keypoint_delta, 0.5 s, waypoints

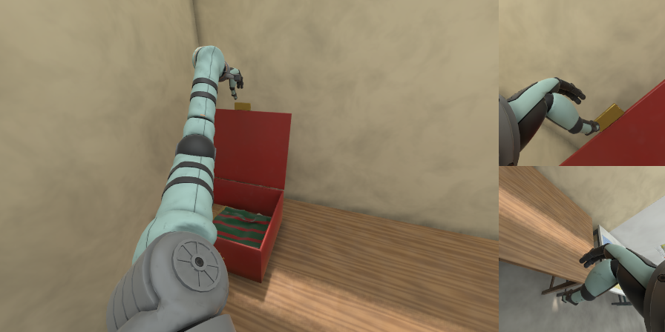R 460 472 -104, 0 100 0, 72 0 70, 62, tips 12 2 105, 18 76 105, 4 76 105. L -48 131 803, 16 88 45, -30 48 -83, 48, tips 13 -9 105, 18 -70 105, 3 -70 105. Base. Head 60 29. Camera 1495, -2 50 87, 100 4 0

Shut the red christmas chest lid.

R500500499503500505497500498t500500500i500500500m500500500 L502505505502496506497503494t500497500i500503500m500503500 B500500500 E499500
